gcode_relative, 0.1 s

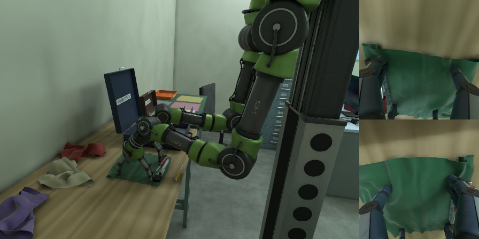R 521 -97 837, -2 4 -100, -100 3 2, 116, tips 0 -69 146, 12 65 148, -12 63 148. L 524 71 836, -3 -4 -100, 100 -2 -3, 126, tips 0 74 145, 12 -72 147, -12 -72 146. Base. Camera 219 847 1356, 15 -94 -31, -98 -18 5

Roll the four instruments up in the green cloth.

T1 G91 G1 X-0.1 Y0.5 Z1.5 A0.0 B0.0 C0.0 S118.7
T2 G91 G1 X0.5 Y0.5 Z1.3 A0.0 B0.0 C0.0 S113.6
